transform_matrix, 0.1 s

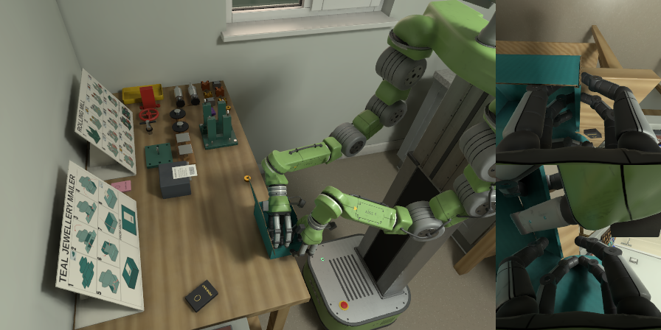R 544 102 963, 15 81 -57, 0 58 82, 39, tips 18 -53 147, 18 2 147, -18 6 147, -18 -7 147. L 479 95 894, 27 -3 -96, 1 100 -3, 0, tips 18 8 143, 18 -8 143, -18 -7 144, -18 9 143. Base. Camera 822 594 1893, -21 -66 -72, -96 26 4
right matrix: -0.989 0.002 0.149 0.544 0.123 0.576 0.808 0.102 -0.084 0.818 -0.570 0.963; gripper: 0.039; thumb: 0.018 -0.053 0.147; index: 0.018 0.002 0.147; middle: -0.018 0.006 0.147; ring: -0.018 -0.007 0.147
left matrix: -0.962 0.012 0.273 0.479 0.003 0.999 -0.034 0.095 -0.273 -0.032 -0.961 0.894; gripper: 0.000; thumb: 0.018 0.008 0.143; index: 0.018 -0.008 0.143; middle: -0.018 -0.007 0.144; ring: -0.018 0.009 0.143
base: 0.000 0.000 0.000

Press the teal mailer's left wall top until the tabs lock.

right matrix: -0.989 0.002 0.149 0.544 0.123 0.576 0.808 0.102 -0.084 0.817 -0.570 0.963; gripper: 0.033; thumb: 0.018 -0.044 0.146; index: 0.018 0.004 0.147; middle: -0.018 0.005 0.146; ring: -0.018 -0.005 0.146
left matrix: -0.962 0.012 0.272 0.479 0.004 0.999 -0.032 0.095 -0.273 -0.030 -0.962 0.892; thumb: 0.018 -0.012 0.131; index: 0.018 0.018 0.129; middle: -0.018 0.025 0.123; ring: -0.018 -0.024 0.121
